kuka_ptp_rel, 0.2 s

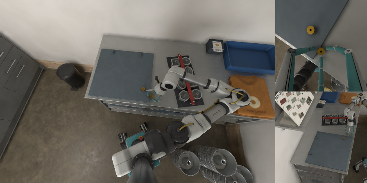R joints 79 89 -73 134 -86 75 -16, 355 -250 22, 13 23 -96, -48 -83 -27, 43, tips 0 -28 199, 24 14 200, -24 14 200. Torso joints 274. Base. Camera 116 -31 912, 33 -13 -93, -38 -92 0

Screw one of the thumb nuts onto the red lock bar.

PTP_REL {A1 -0.16, A2 -0.09, A3 -0.04, A4 0.00, A5 -0.18, A6 -0.13, A7 0.08}
GRIP(23.1)
SET_thumb({thumb_x 0.0, thumb_y 7.1, thumb_z 0.0})
SET_index({index_x -4.6, index_y -3.0, index_z 0.0})
SET_middle({middle_x 5.9, middle_y -3.3, middle_z 0.0})
